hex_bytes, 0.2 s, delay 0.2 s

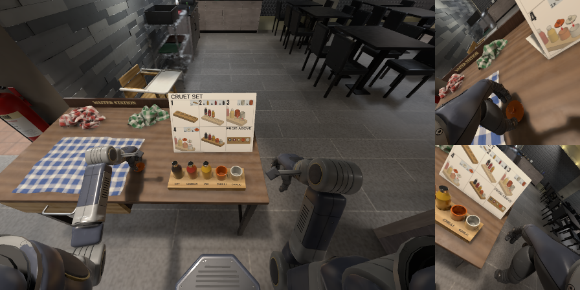R 210 477 270, 0 100 0, 1 0 100, 68, tips 15 5 124, 24 88 126, 6 89 125, -10 40 66, -22 39 60. L -383 621 426, 0 100 0, 14 0 -99, 40, tips 15 -19 125, 23 -74 126, 6 -75 125, -10 -40 66, -21 -39 60. Base. Head 0 49. Camera 1461, 0 75 66, 100 0 0

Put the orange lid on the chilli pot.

80080080080080080049D8008008008008008008008008008008008008008008007FA7F383780080080095B800800800800800800800800800800800800800800800800800800800800
